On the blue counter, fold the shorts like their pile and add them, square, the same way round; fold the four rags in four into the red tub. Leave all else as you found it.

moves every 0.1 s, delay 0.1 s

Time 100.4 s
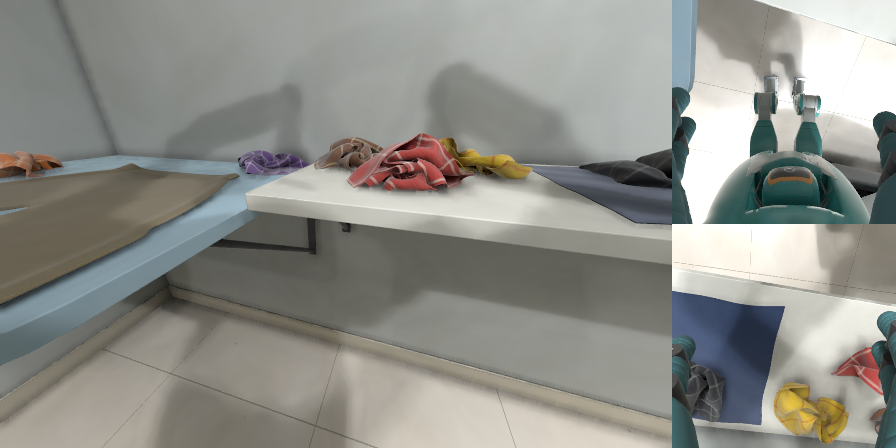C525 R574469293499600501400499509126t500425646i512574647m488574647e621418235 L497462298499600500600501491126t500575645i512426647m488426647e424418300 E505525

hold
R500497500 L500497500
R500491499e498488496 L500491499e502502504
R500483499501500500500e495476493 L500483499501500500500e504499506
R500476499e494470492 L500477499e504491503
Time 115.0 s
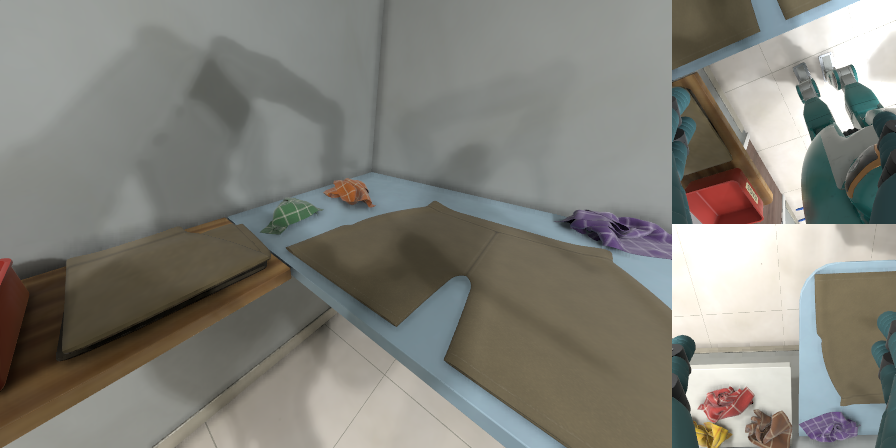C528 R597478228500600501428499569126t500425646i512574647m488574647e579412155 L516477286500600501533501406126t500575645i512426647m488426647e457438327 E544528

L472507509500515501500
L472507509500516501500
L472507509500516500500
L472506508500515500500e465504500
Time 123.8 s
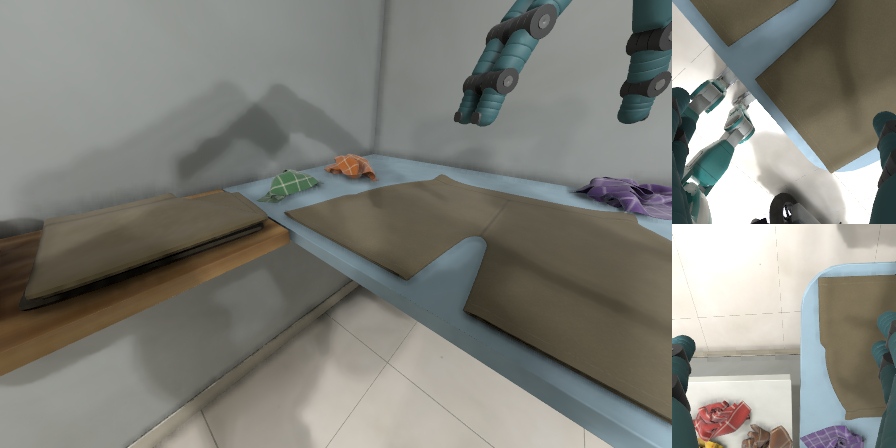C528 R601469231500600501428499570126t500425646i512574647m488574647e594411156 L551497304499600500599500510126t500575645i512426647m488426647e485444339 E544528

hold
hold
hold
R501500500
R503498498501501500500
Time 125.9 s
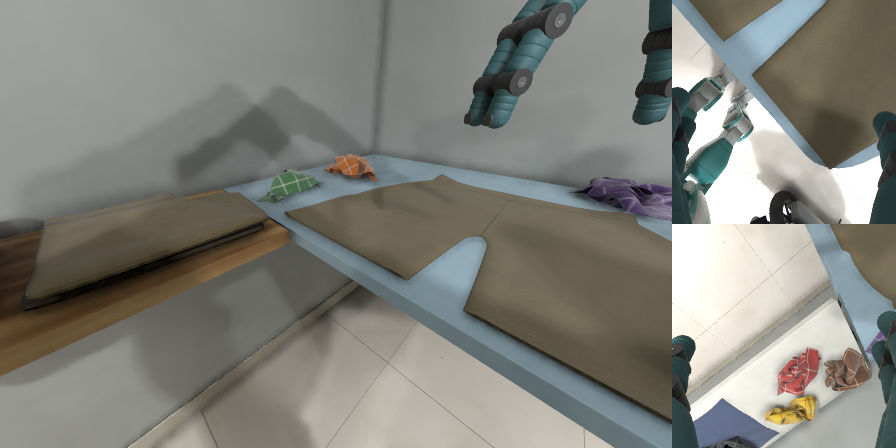C528 R637460212500594534478467592126t500425646i512574647m488574647e606445138 L552497303500600500600500510126t500575645i512426647m488426647e486445339 E544528

R520518516503512510500e520533528
R521520524502515511500e519532535 Le500496499
R523524533500520513500e519530544
R524525541498525514500e516524550
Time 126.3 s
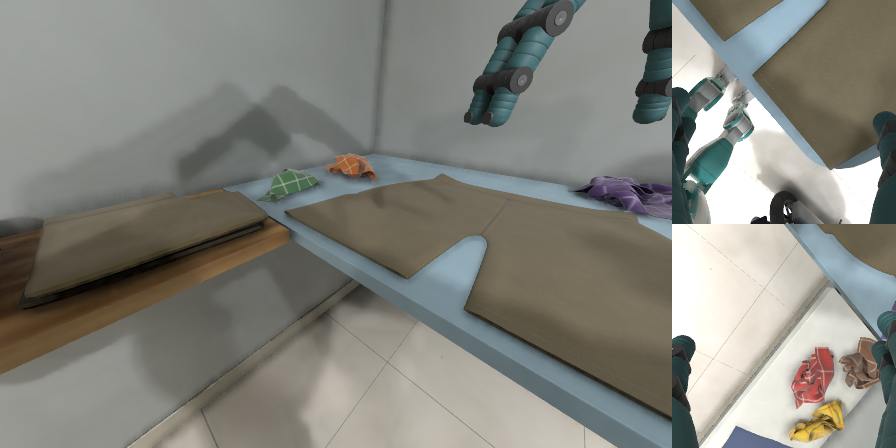C528 R646468221492592539505462592126t500425646i512574647m488574647e614460149 L552496303500600500600500510126t500575645i512426647m488426647e486444339 E544528

R522531546495529515500e513522554
R518529549493532514500e509515555
R513530550490533513500e504512555
R508528549489532510500e501507555
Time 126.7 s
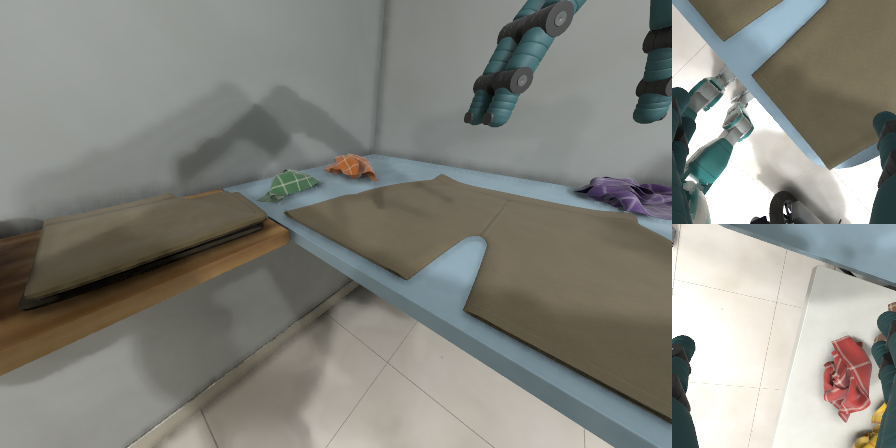C528 R655481241486593535552477582126t500425646i512574647m488574647e620469173 L552497303500600500600500510126t500575645i512426647m488426647e486444338 E544528

R503525547488530507500e497503551
R499521544487528505500e494499548
R496517540488526503500e492497545
R493513536488523500500e489496541
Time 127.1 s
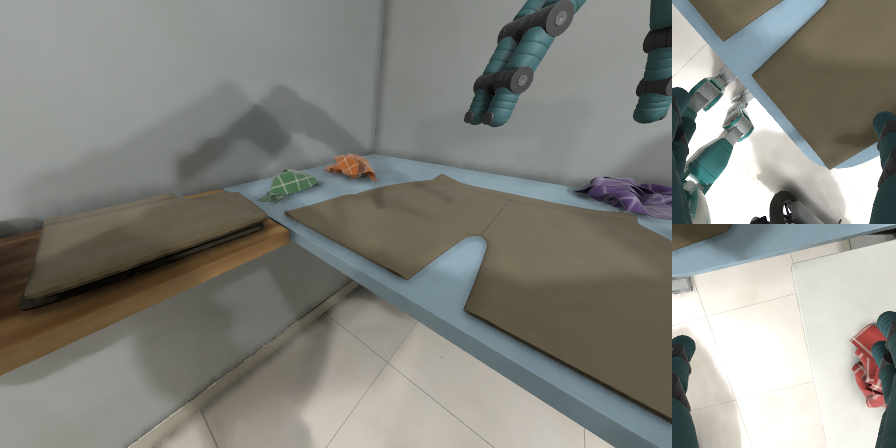C528 R656493264488597520587500549126t500425646i512574647m488574647e618470202 L552497303500600500600500510126t500575645i512426647m488426647e486444338 E544528

R491509532489520498500e488494537 L500499500
R490507527490518497500
R491505523492516497500
R492503519493513496500
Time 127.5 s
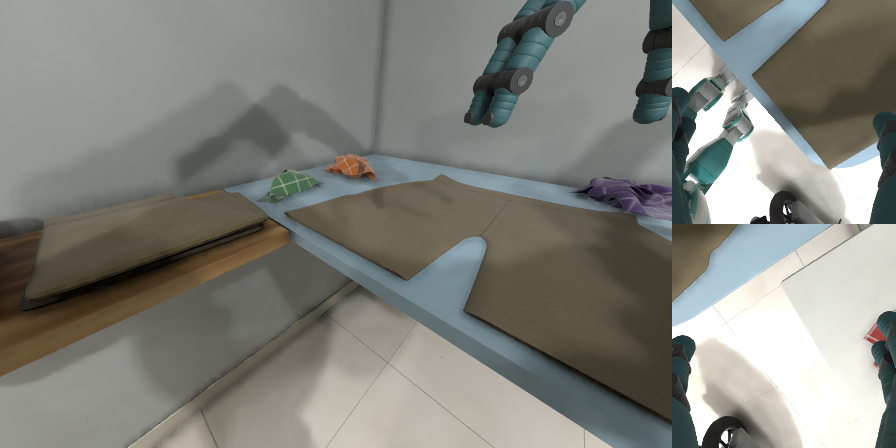C528 R652496275494599508597504525126t500425646i512574647m488574647e614468214 L552497303500600500600500510126t500575645i512426647m488426647e486444338 E544528

R493501515494510496500
R495500510496507497500
R497500506498505498500
R498500503499503499500
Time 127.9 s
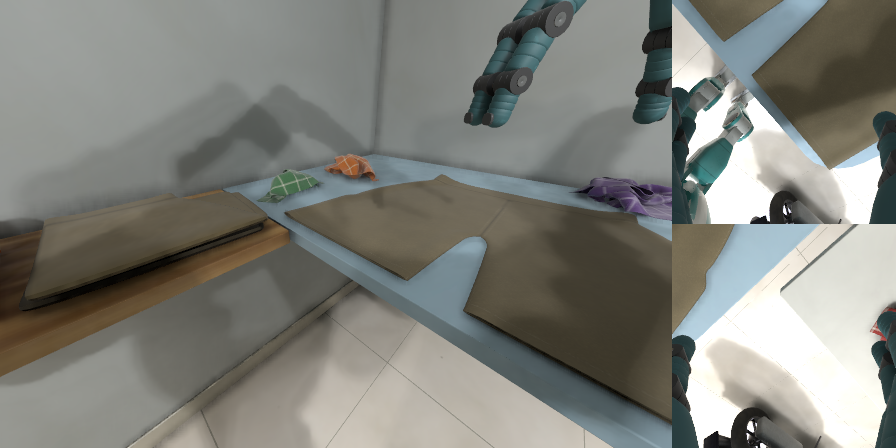C528 R650497280499600501599501511126t500425646i512574647m488574647e610465222 L552497303500600500600500510126t500575645i512426647m488426647e486444338 E544528

hold
hold
hold
B502500505
B505501515
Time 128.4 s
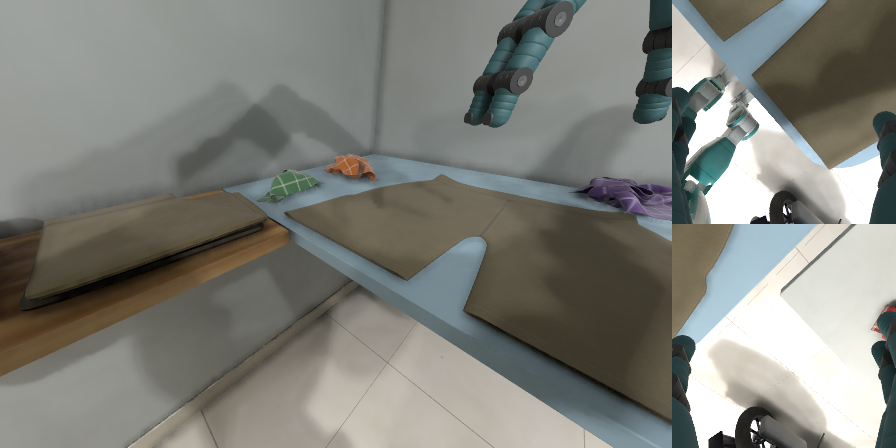C528 R649497281500600500600500509126t500425646i512574647m488574647e610465223 L552497303500600500600500510126t500575645i512426647m488426647e486444338 E544528

B510502527
B514503539
B518504549
B521505558
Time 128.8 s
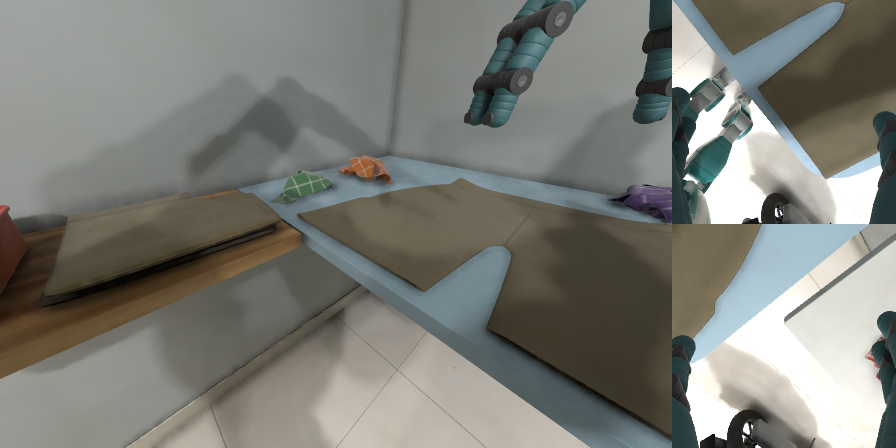C528 R644500284500600500599500512126t500425646i512574647m488574647e606469226 L546500304500600500599500512126t500575645i512426647m488426647e480448338 E544528

B523505565
R500500501 B525506570
B526506574
B526506575
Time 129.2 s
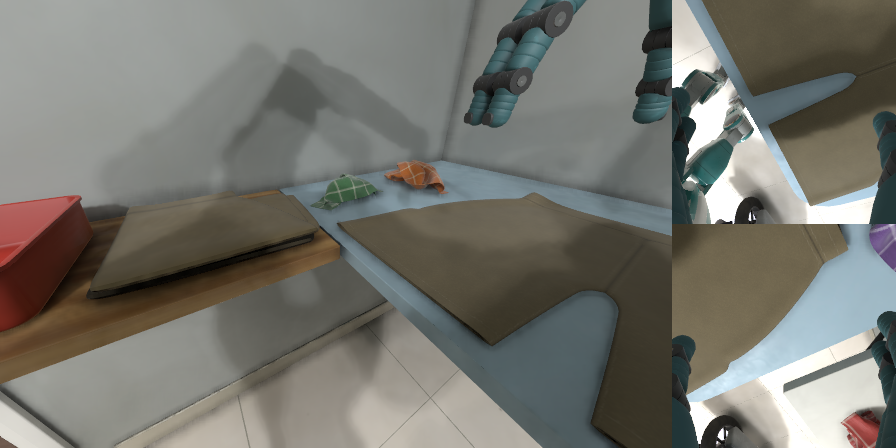C528 R646501290500600500599500513126t500425646i512574647m488574647e609469231 L548501308500600500599500513126t500575645i512426647m488426647e481448341 E544528

B526507574
B525507571
B523506566
B521504560
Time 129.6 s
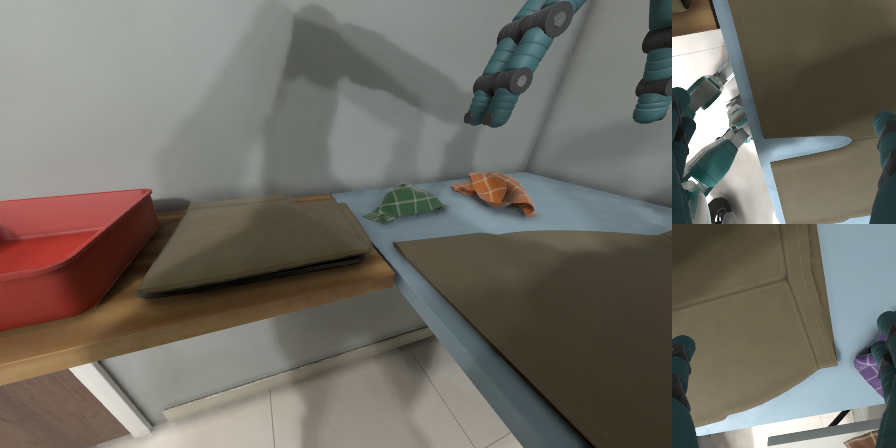C528 R642501287500600500599500513126t500425646i512574647m488574647e605468228 L544500306500600500599500513126t500575645i512426647m488426647e477448338 E544528

B518504552
B515503541
B511502530
B506501518
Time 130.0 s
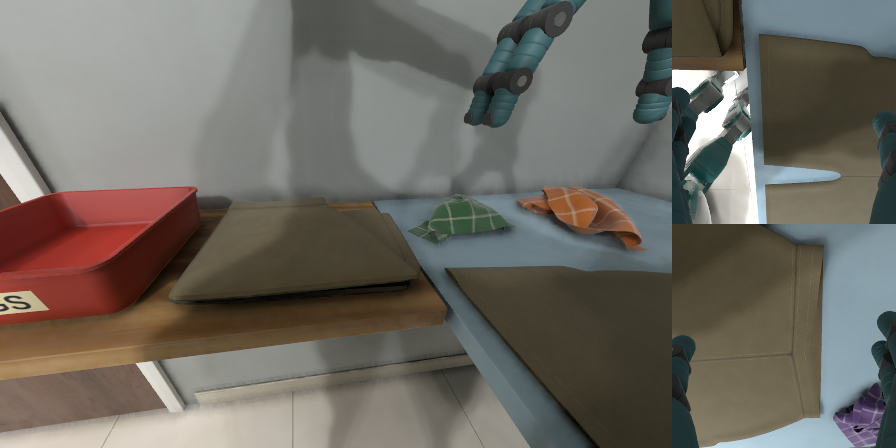C527 R645500282500600500599500511126t500425646i512574647m488574647e606468223 L547500302500600500599500511126t500575645i512426647m488426647e481447336 E544528

B502501507
hold
hold
hold
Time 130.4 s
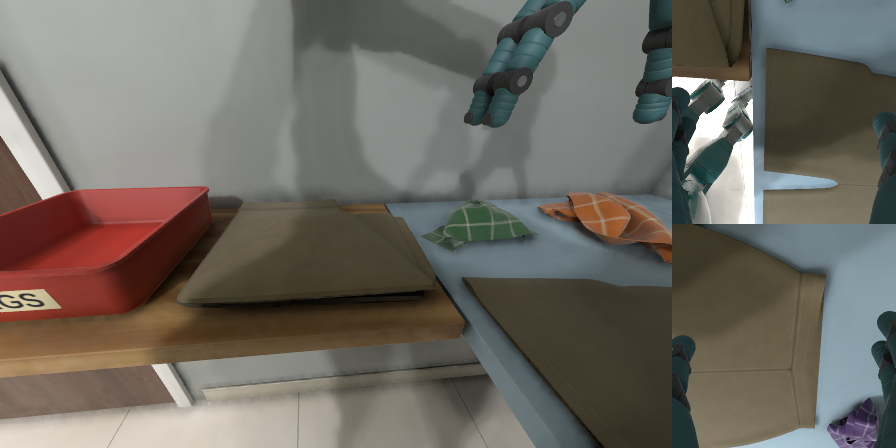C528 R645506281500600500599500511126t500425646i512574647m488574647e606474222 L547506302500600500599500511126t500575645i512426647m488426647e481453336 E544528

hold
hold
hold
E491499
E466498
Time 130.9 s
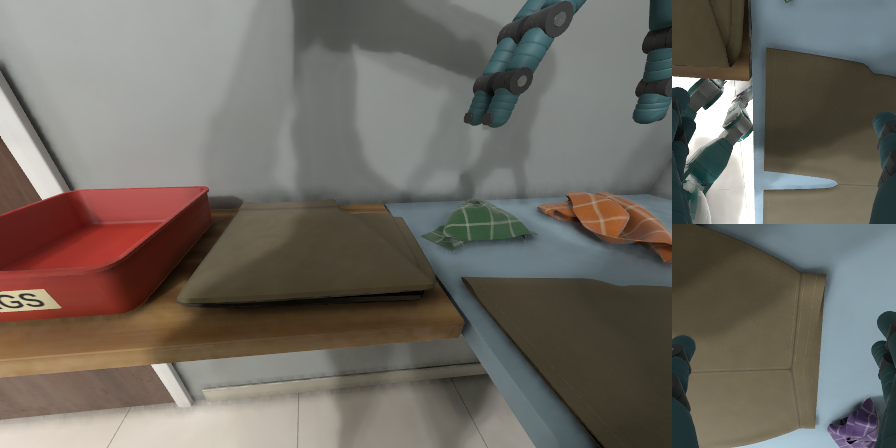C528 R645506281500600500599500511126t500425646i512574647m488574647e606474223 L547506302500600500599500511126t500575645i512426647m488426647e481453336 E544528

E432496
E401493
E382492
E380492
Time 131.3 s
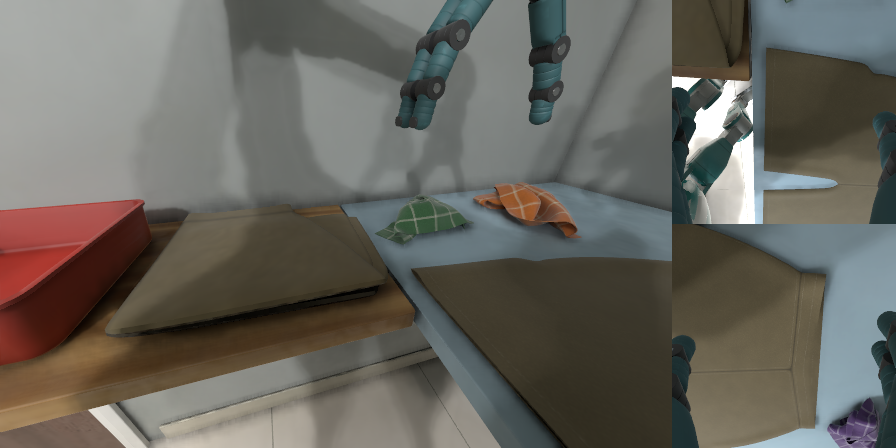C528 R635501311500600500596500529126t500425646i512574647m488574647e608469246 L535501313500600500596500529126t500575645i512426647m488426647e463448335 E530527

E395493
E426495
hold
hold
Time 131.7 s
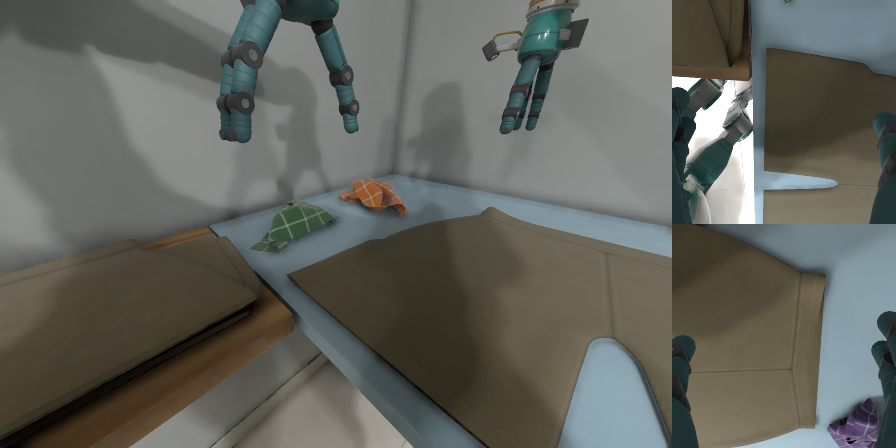C525 R581501358500600500572500570126t500425646i512574647m488574647e587469289 L492501314500600500571500570126t500575645i512426647m488426647e418448300 E503525

hold
hold
hold
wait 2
R500504500t500508500i500492500m500492500 L500504500t500492500i500509500m500509500
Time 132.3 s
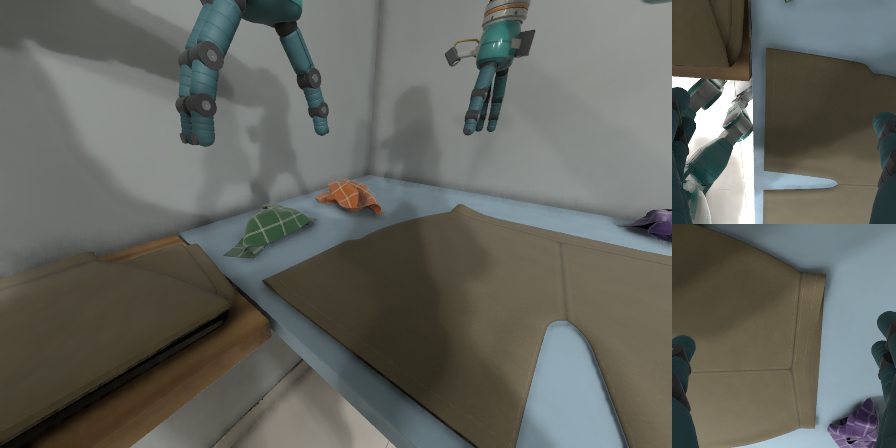C525 R569501368500600500564500576126t500425646i512574647m488574647e581469299 L484501316500600500564500577126t500575645i512426647m488426647e412448295 E500525

R500509501t500512500i500488500m500488500 L500509501t500488500i500512500m500512500
R501515502t500511500i500489500m500489500 L501515501t500489500i500511500m500511500
R501518502t500509499i500490499m500490499 L501518501t500491499i500511499m500511499
R501519502t500507500i500489500m500489500 L501519501t500493500i500511500m500511500
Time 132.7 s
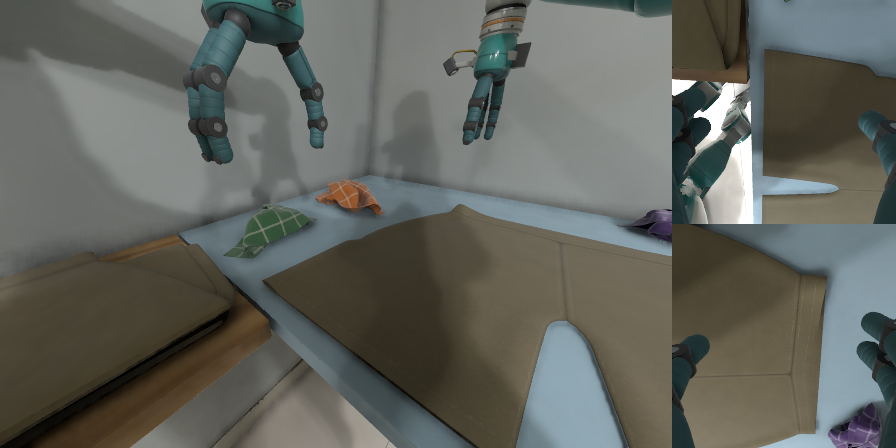C525 R569506369500600500565500576108t500437646i512562647m488562647e581471299 L484506316500600500564500577108t500563646i512438647m488438647e412450295 E500525

R501519502t500506500i500489500m500489500 L501519501t500494500i500511500m500511500
R502519502t500506500i500488500m500488500 L501519501t500494500i500512500m500512500
R502519502t500507500i500489500m500489500 L501519501t500493500i500512500m500512500
R501519502t500507500i500489500m500489500 L501519501t500492500i500512500m500512500
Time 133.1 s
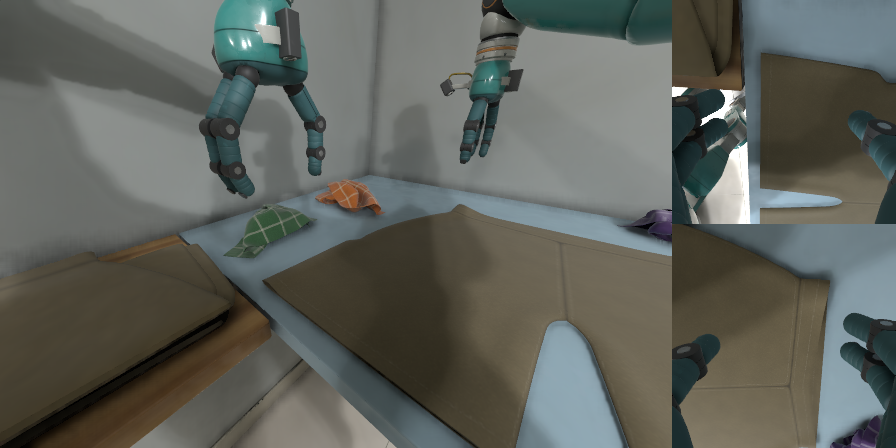C525 R570514369500600500565500576086t500445646i512548647m488548647e581475298 L484514316500600500564500577086t500555646i512452647m488452647e412454296 E500525

R501519501t500508500i500488500m500488500 L500520501t500492500i500512500m500512500
R501520502t500508500i500490500m500490500 L501520501t500491500i500505500m500505500
R501520502500499500500t500509500i500495500m500495500 L501519502t500491500i500505500m500505500
R501519502t500509500i500496500m500496500 L501519502t500491500i500504500m500504500
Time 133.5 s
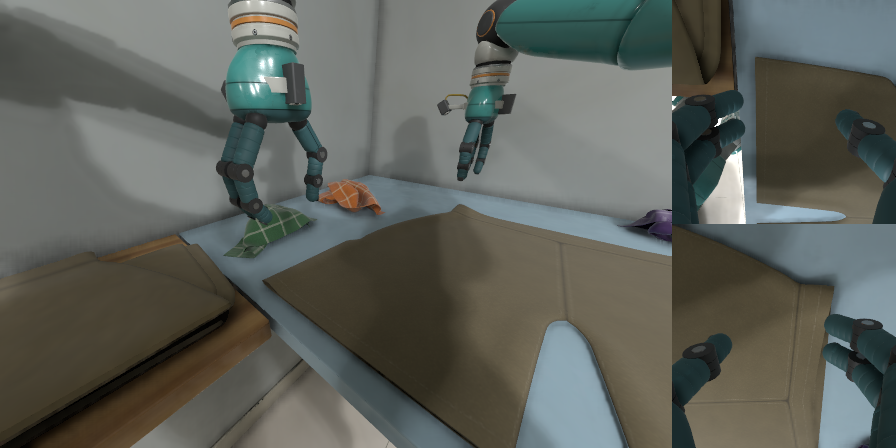C525 R570523370500600500564500577065t500454646i512536647m488536647e581479298 L485523317500600500564500576065t500546646i512463647m488463647e413459296 E500525

R501519502t500510500 L501519501t500490500
R501519502t500502499i500495499m500495499 L501519501t500493499i500507499m500507499
R501519502t500511498i500489498m500489498 L501519501t500498500i500501500m500501500
R501519502t500503500i500498500m500498500 L501520501500499500500t500494499i500504499m500504499
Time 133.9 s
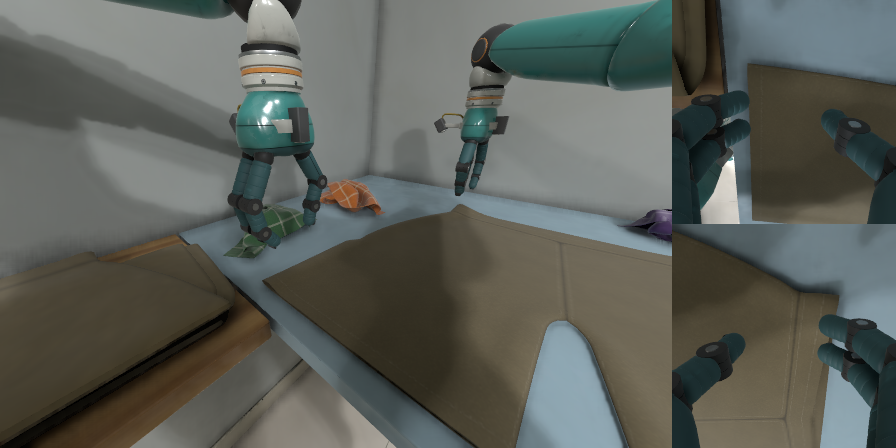C525 R570531371500600500564500577052t500462645i512532646m488532646e580482298 L485531317500600500564500576050t500535645i512469646m488469646e414464297 E500525

R502518502i500503500m500503500 L500518501t500499500i500498500m500498500
R501515501i500506501m500506501 L500514501
R501511501 L501511501
R500506501 L501506501
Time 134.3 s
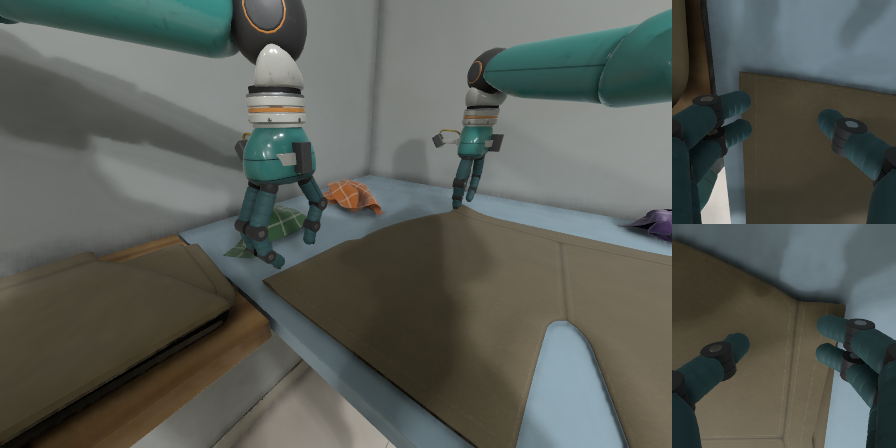C525 R571539372500600500564500577049t500466646i512532646m488532646e578484297 L485539318500600500564500577048t500534645i512468646m488468646e414468297 E500525

hold
hold
hold
R501505500 L499506500
R501516499 L499516500
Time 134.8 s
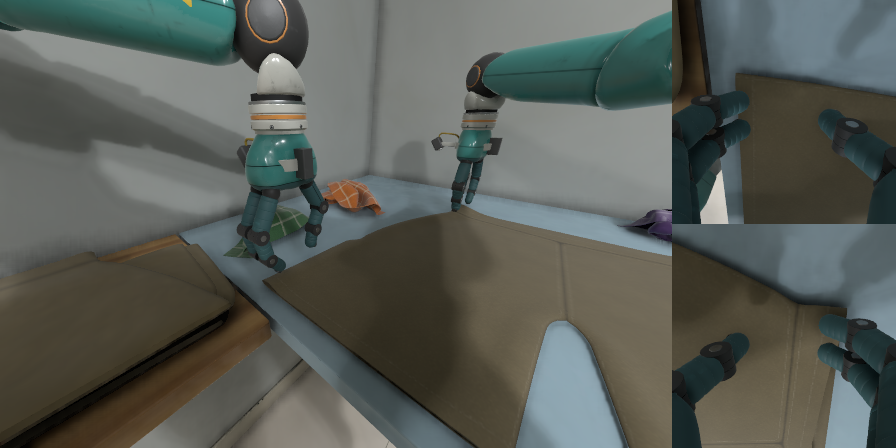C525 R571540372500600500564500577050t500466646i512533647m488533647e577485298 L485540318500600500564500577049t500534645i512468646m488468646e415469297 E500525

R500519499 L500519499
R499511500 L500511500
R499504500 L500504500501500500500
R500503500 L500503500
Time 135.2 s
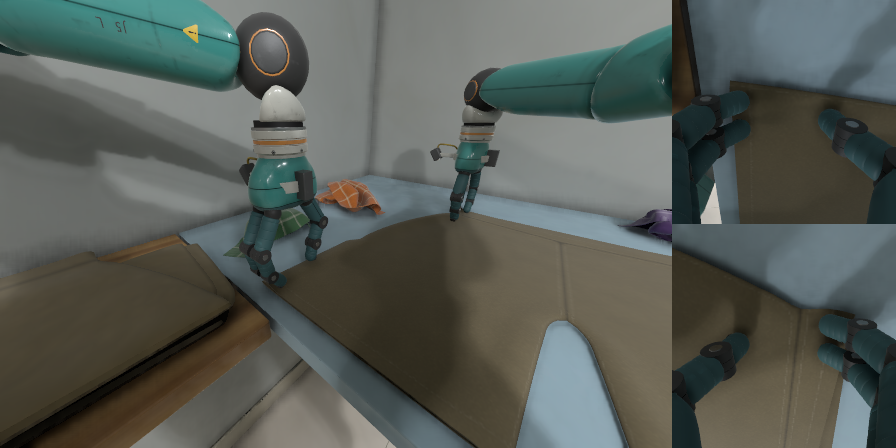C525 R571545372500600500564500577050t500466646i512533647m488533647e576487297 L485546318500600500564500577049t500534645i512467646m488467646e415473297 E500525

R500504500 L500504500
R500504500 L500504500
R500504500500500500500 L500504500
L500504500
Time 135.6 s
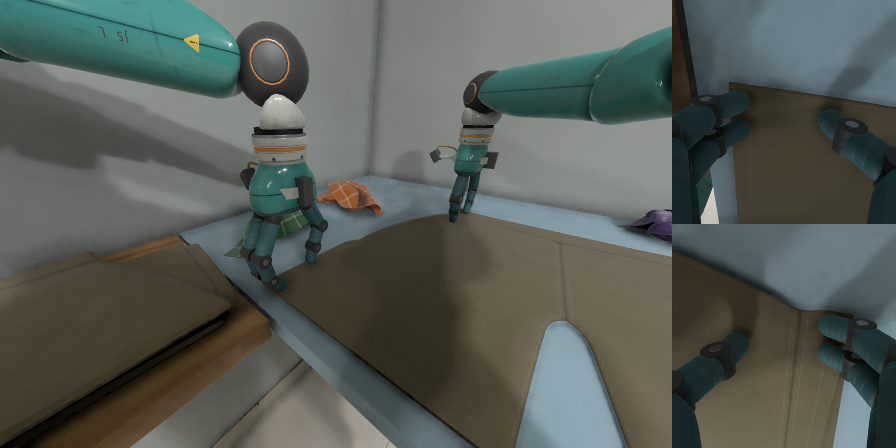C525 R571546372500600500564500577050t500466646i512532646m488532646e576487297 L485547318500600500564500577049t500534645i512468646m488468646e415474297 E500525

L500504500
Li500499501m500499501
Rm500501500
Ri500501500
L500503500500500500500i500498501
hold
Ri500501501m500501501 Lm500498502
L500503500
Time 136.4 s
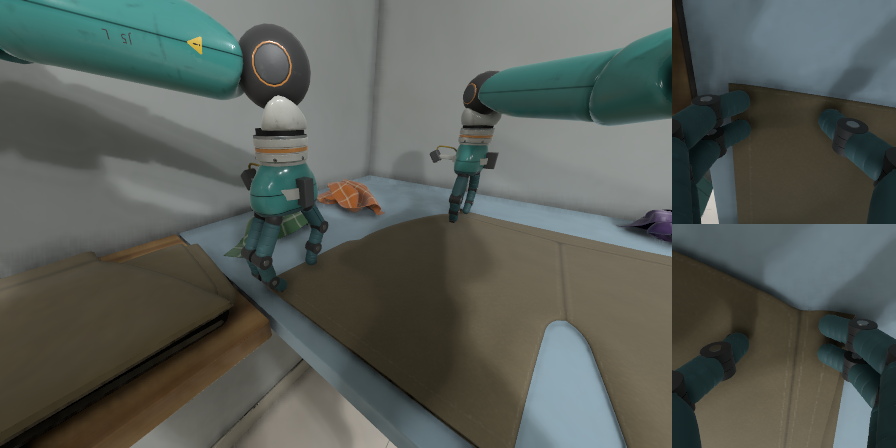C525 R571546372500600501564499577050t500466646i512533646m488533646e576487297 L485547318500600500564500577049t500534645i512468647m488468647e415474297 E500525

Rt500501499i500502501m500502501 Lm500498501
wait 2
R500503499t500505500i500495500m500495500 L500503501t500495500i500505500m500505500
R499503498t500504501 L501503501
R498504498t500504501 L502503502i500505500
R498504497t500504500i500495500m500495500 L502503503t500495500i500505500m500505500
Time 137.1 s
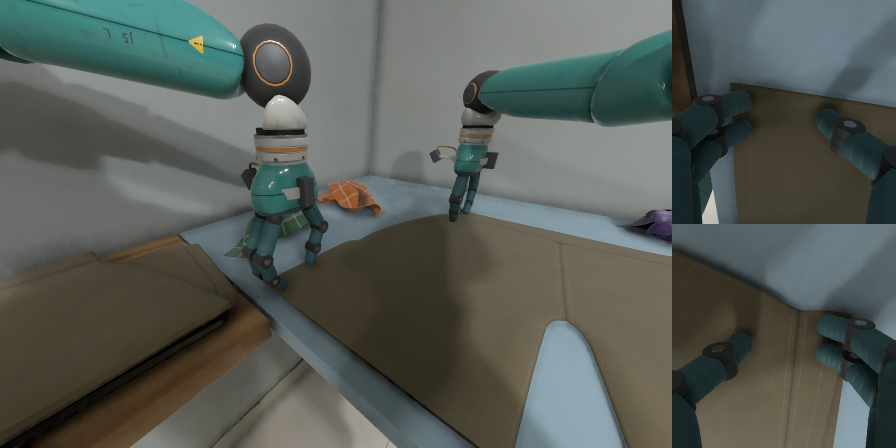C525 R571546372501600501564499577045t500469645i512531646m488531647e577488297 L485547318500600500564500577045t500531645i512470647m488469647e416474297 E500525

R498504497t500505500i500495500m500495500 L502503503t500495500i500505500m500505500
R498504497t500505500m500495500 L502503503t500495500i500505500m500505500
R498504497t500505500i500495500m500495500 L501503503t500495500i500505500m500505500
R498504497t500505500m500495500 L501503503t500495500i500505500m500505500
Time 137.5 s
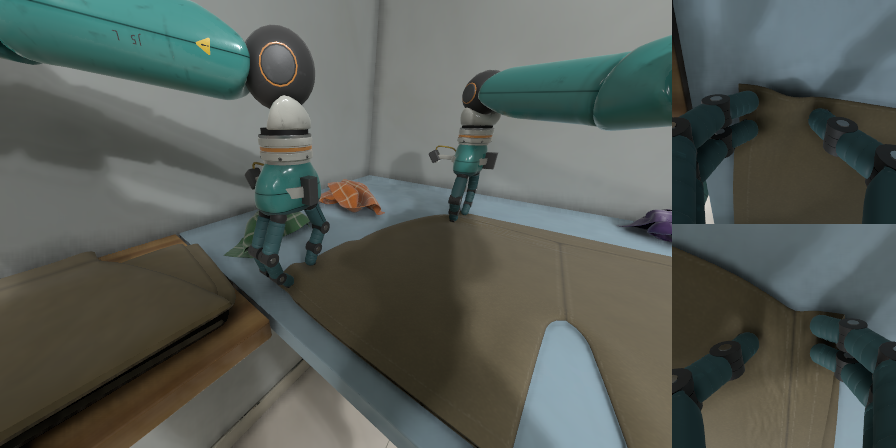C525 R570546371500600501564499577036t500474645i512526646m488526646e578489296 L486547319500600500564500577035t500526645i512475647m488474646e417474298 E500525

Rt500505500i500496500m500495500 L502503503t500495500i500505500
R499504498t500505500i500496500m500495500 L502503503t500495500i500505500m500504500
R498504497t500505500i500496500m500495500 L501503502t500495500i500505500m500504500
R498504497t500505500i500496500m500495500 L501503502t500495500i500504500m500504500
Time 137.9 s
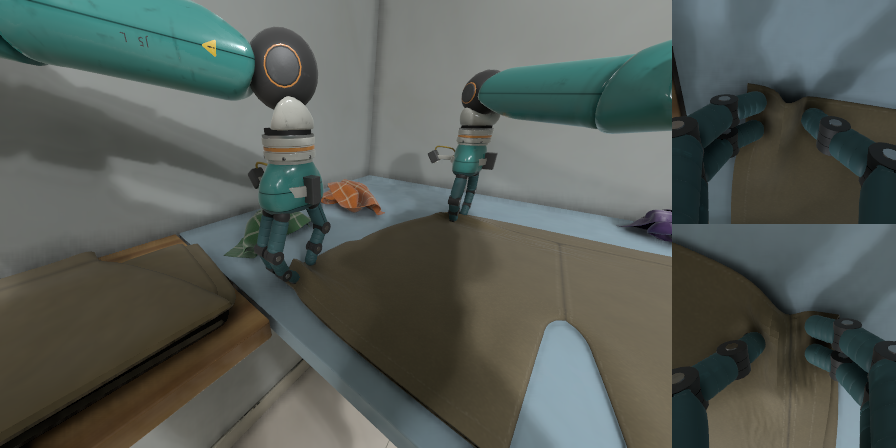C525 R569546370500600501564499577027t500478646i512522646m488523647e579490296 L487547320500600500564500577025t500521645i512480646m488478646e418474298 E500525

R499504497t500505500i500496500m500495500 L502503502t500495500i500504500m500504500
R499504497t500505500i500496500m500495500 L502503502t500495500i500504500m500504500
R499504498t500505500i500496501m500495500 L501503503t500495500i500504501
R499504498t500505500i500496501m500495500 L501503503t500495500i500504501m500503501
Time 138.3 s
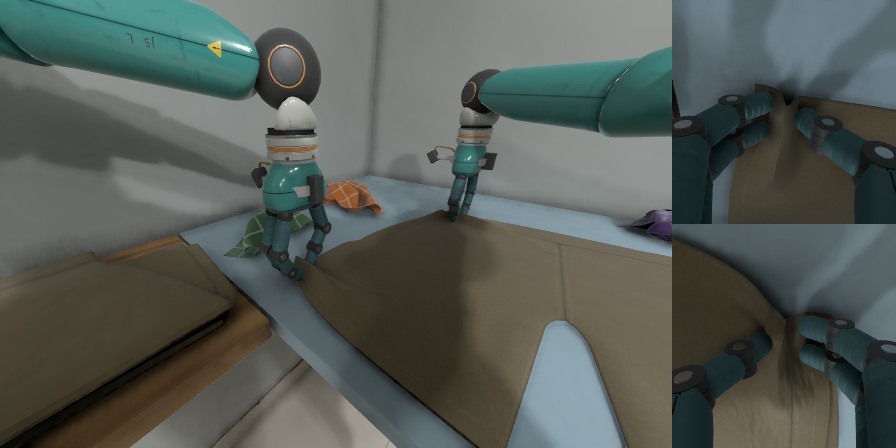C525 R568546369500600501564499577018t500483646i512518646m488518646e580492295 L488547321500600500564500577015t500516645i512485646m488483646e418474298 E500525

R498504497t500506500i500496500m500495500 L501503502t500495500i500504500m500503501
R498504497t500506500i500495500m500495500 L501504502t500495500i500505500m500504501
Rt500506500i500494500m500494500 Lt500495500i500505500m500505500
Rt500507500m500494500 L500503501t500495500i500505500m500505500
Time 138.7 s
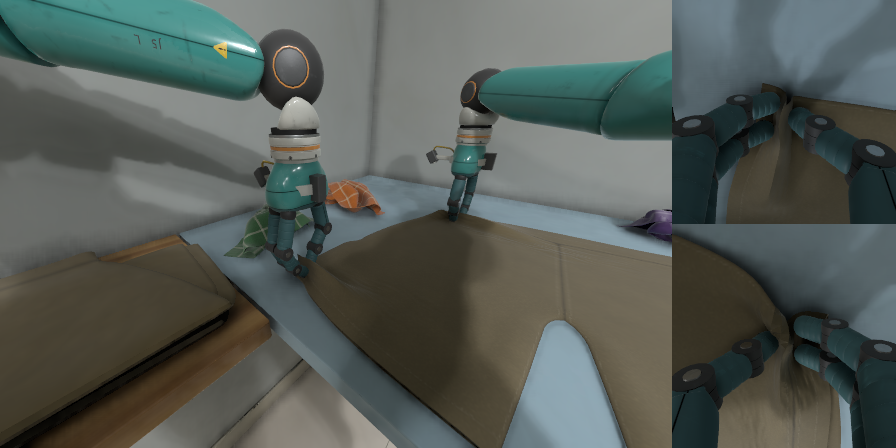C525 R568546368500600501564499577010t500488646i512515647m488515647e581493294 L489547322500600500564500577006t500511646i512490647m488486647e419474298 E500525

Rt500502499i500494500m500494500 Lt500499500i500506500m500505500
Ri500494499m500493499 Li500506499m500505500
Ri500493499m500492499 Li500507499m500506500
Ri500493499m500498499 Li500502499m500506500
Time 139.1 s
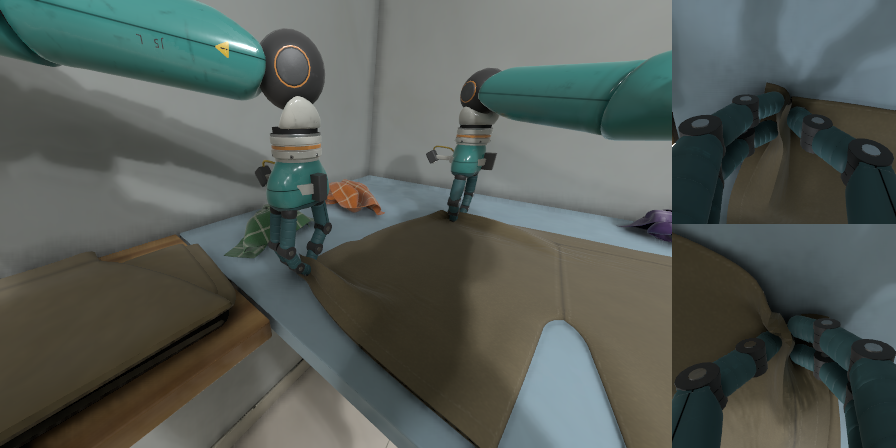C525 R568546368500600501564499577004t500489647i512510647m488511648e581493295 L489547322500600500564500577003t500511647i512493648m488490647e420474298 E500525

R500504499i500493499 Lt500498499m500507499
Ri500498499m500498499 Lm500504499
Rt500513494i500490495m500489496 Lt500487494i500511495m500509495
Rt500523488i500482491m500481492 Lt500477488i500519491m500517491
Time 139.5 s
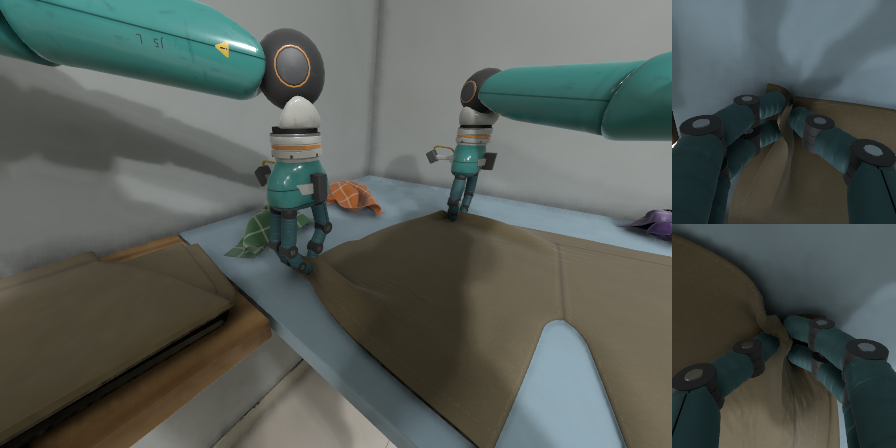C525 R568546368500600501564499577004t500488646i512508648m488510647e581493294 L489547322500600500564500577002t500512646i512493647m488493647e420474298 E500525

Rt500530482i500476487m500476488 Lt500469481i500525486m500523487
Lt500471482i500523487
R500503500
Lm500521489
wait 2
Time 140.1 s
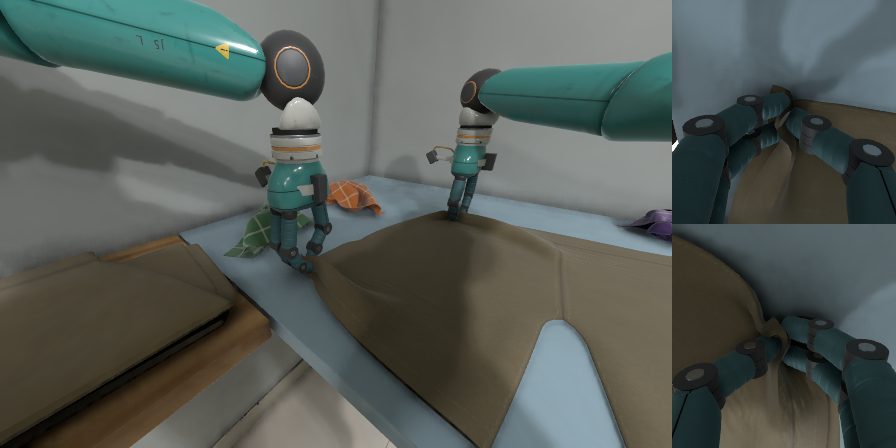C525 R567546368500600500564500577000t500491645i512506646m488505646e581493294 L489547322500600501564499577000t500509645i512496646m488495646e420474298 E500525

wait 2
R501499500 L500498499
R502495499 L502494498
R503490499 L504487497
R503486498m500480489 L505482495
R504485498500500501500 L505480495
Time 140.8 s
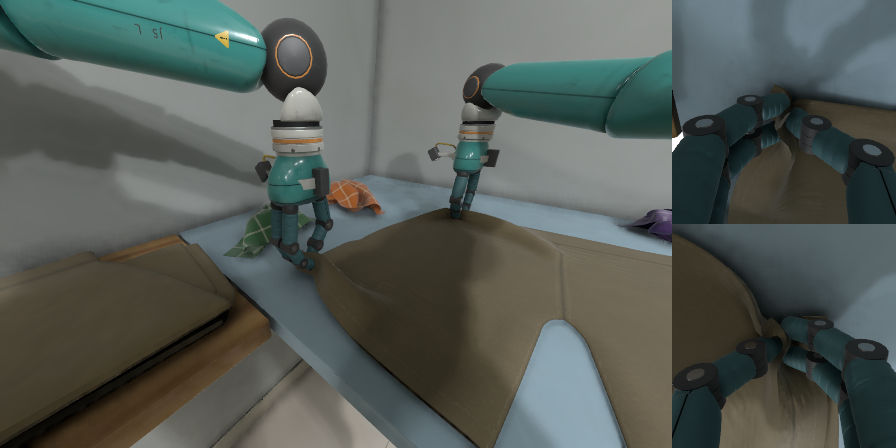C525 R568544367500600500564500577000t500491645i512506646m488505646e582493294 L490544321500600500564500577000t500509645i512496646m488495646e420473298 E500525

R504487498501500502500 L505481495
R504490498502500503500 L506482495
R504493497503500504500 L507483494500500501500
R504494496504500505500 L509484492501500502500
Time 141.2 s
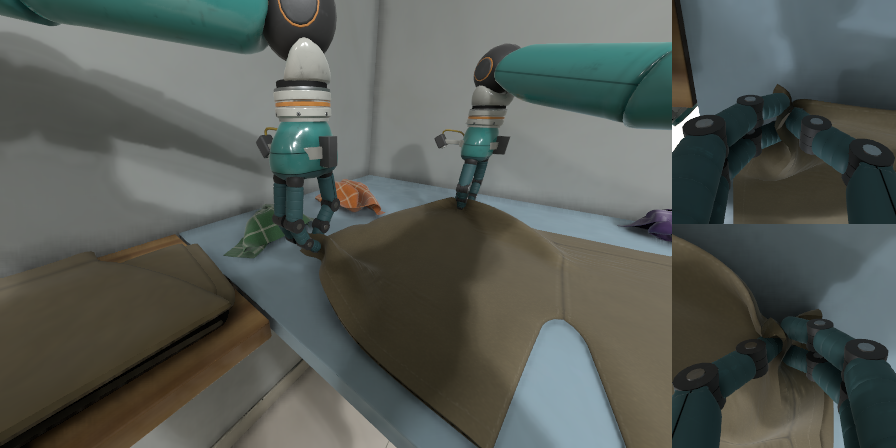C525 R570538366497600502564500577000t500491645i512506646m488505646e586492293 L492536319500600501564500577000t500509645i512496646m488495646e421468299 E500525

R504493496504500505500 L511485490502500503500
R505493497504500505500 L512486490502500504500
R504493497504500505500 L512486491502500503500
R504494497504500505500 L512486490502500503500
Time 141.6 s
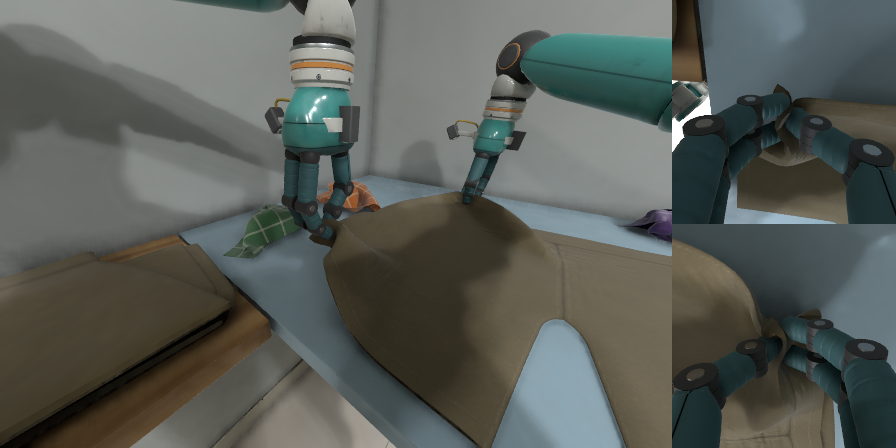C525 R571535365490599508564500577000t500491645i512506646m488505646e592495289 L497529315496600503564500577000t500509645i512496646m488495646e426464300 E500525

R504493497504500506500 L511486490502500503500
R505493497504500506500 L512486490502500503500
R505493497504500505500 L511486490502500503500
R504494497504500505500 L512486490502500503500
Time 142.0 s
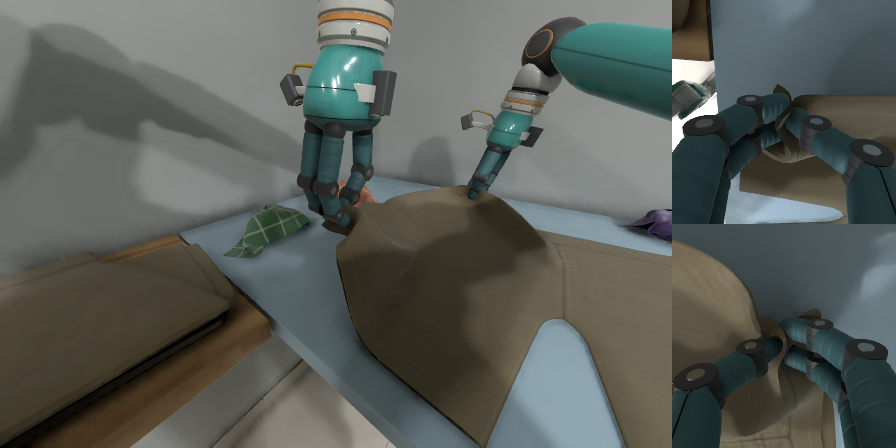C525 R573531364481597515564501577000t500491645i512506646m488505646e597498285 L502522311491599507564501577000t500509645i512496646m488495646e433460301 E500525

R503494497504500505500 L511487491502500503500
R503495497503500504500 L509489492502500502500
R503496498502500503500 L506492494502500502500
L503496497
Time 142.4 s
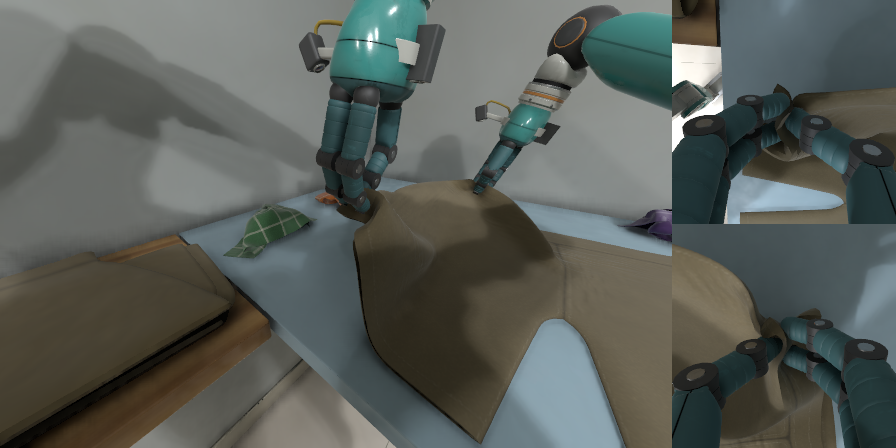C525 R574528363475595520564500577000t500491645i512506646m488505646e601500282 L506516307487599510564500577000t500509645i512496646m488495646e439455302 E500525

R500499500 L501499500500500500500
hold
hold
hold
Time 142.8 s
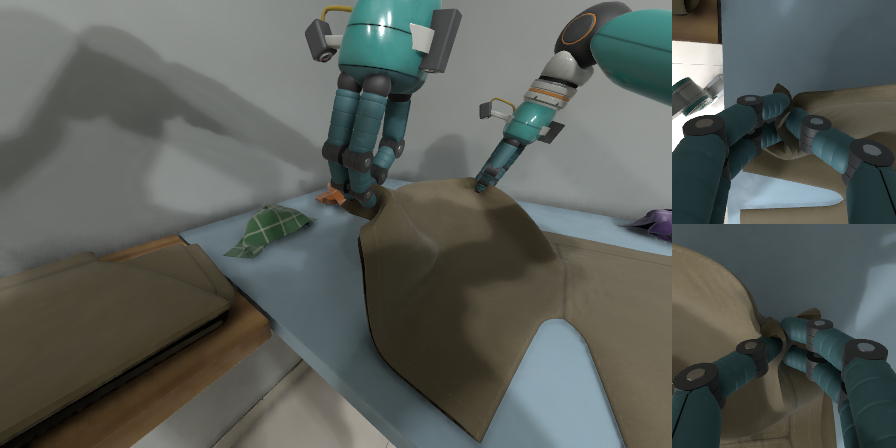C525 R575528362474594521564501577000t500491645i512506646m488505646e602500281 L507515307486598511564500577000t500509645i512496646m488495646e441454302 E500525

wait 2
B498498500
B494494500
B490488500
B486483500
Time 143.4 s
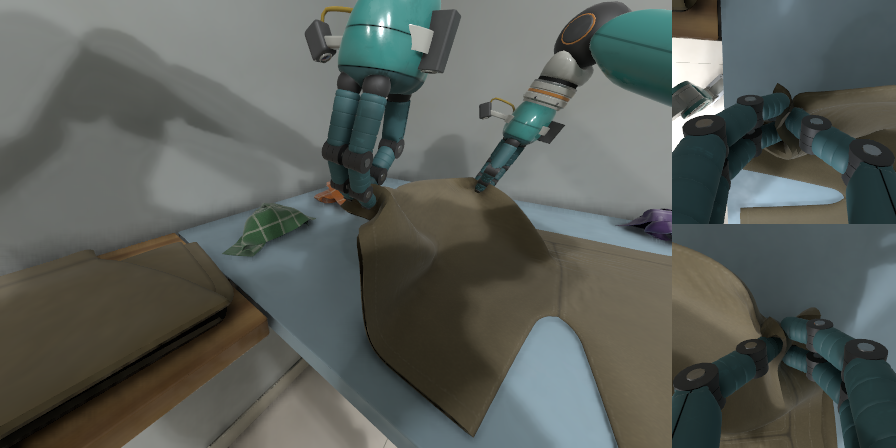C525 R575528362474594521564501577000t500491645i512506646m488505646e602500281 L508516306486598511564500577000t500509645i512496646m488495646e441454301 E500525

B482478500
B478474500
R501500499 B475471500
B473468500
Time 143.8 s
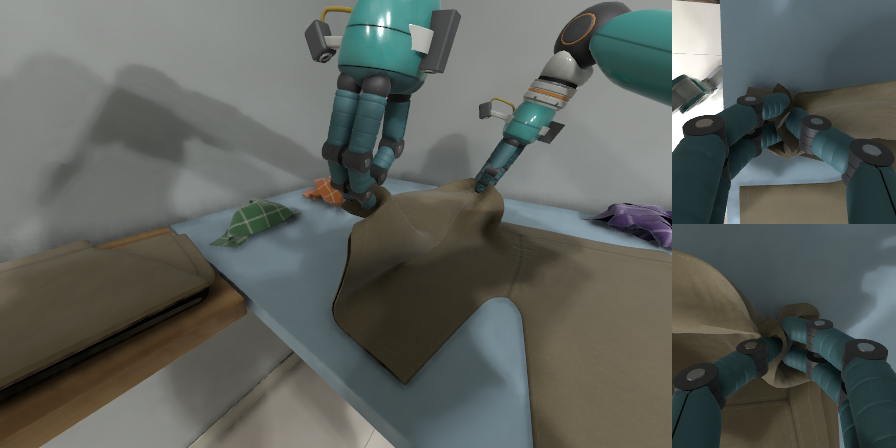C525 R575529360474594521564501577000t500491645i512505646m488505646e601501280 L508517304486598511564500577000t500509645i512496646m488495646e440456300 E500525

B471466500
B470465500
B469464500
B470465500
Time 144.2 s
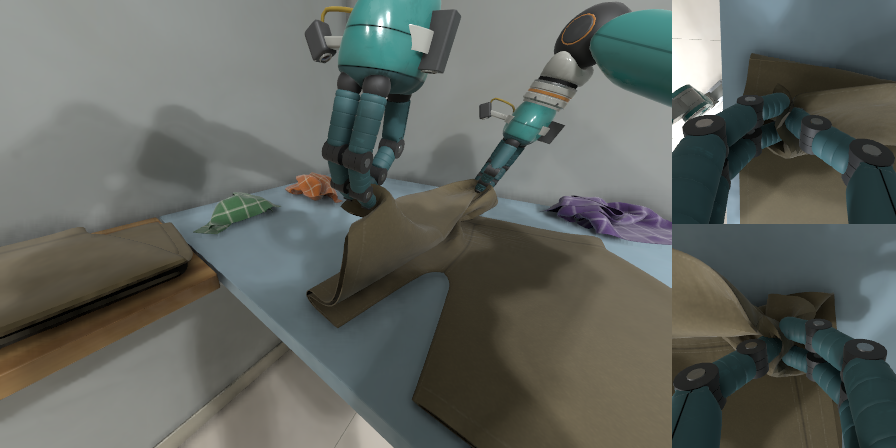C525 R576529358474594521564501577000t500491645i512505646m488505646e601502279 L508517303486598511564500577000t500509645i512496646m488495646e440456299 E500525

B471466500
B473468500
B475471500
B478474500
